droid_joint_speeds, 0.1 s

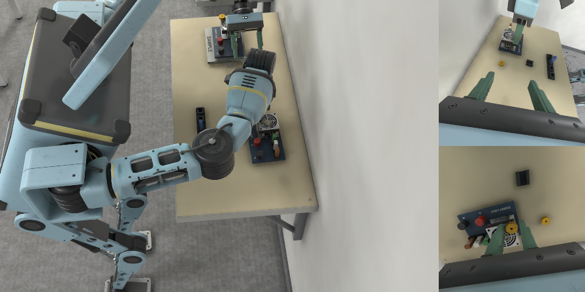R joints 121 -4 -89 64 -89 92 -113, 543 71 74, 0 0 -100, -1 100 0, 29. L joints 111 65 -83 90 -42 68 -73, 533 273 119, 4 -81 -58, -100 -5 0, 68. Torso joints 386. Base. Camera 386 -881 1272, 2 57 -82, 100 -8 -3

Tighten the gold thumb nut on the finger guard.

[0.00, -0.01, 0.00, -0.01, 0.00, 0.00, 0.00, 0.74, 0.00, 0.00, 0.00, -0.01, 0.00, 0.00, -0.01, 0.38, 0.000, 0.000, 0.000, 0.00]
